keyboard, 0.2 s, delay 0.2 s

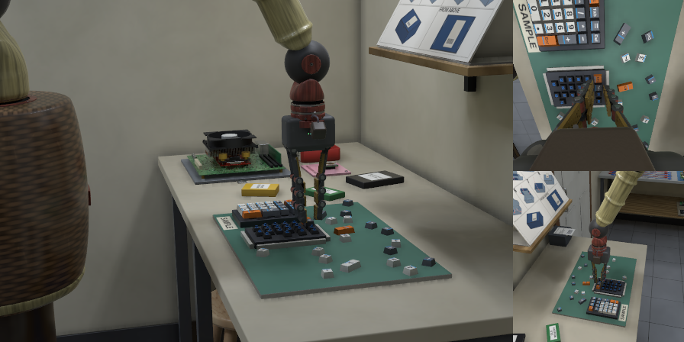R 87 424 1501, 0 100 0, 98 0 21, 20. Base. Camera 483, -1 23 97, 100 3 0

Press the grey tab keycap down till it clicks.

> x20
